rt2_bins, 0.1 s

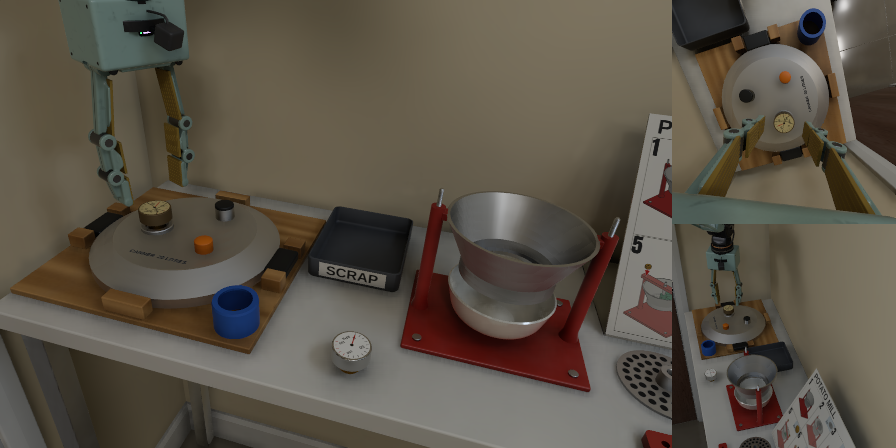R 829 -542 120, 0 0 -100, 40 92 0, 76. Camera 421 -17 425, 21 -84 -51, -96 -27 6

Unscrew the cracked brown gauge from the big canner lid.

0 129 128 125 128 128 128 145
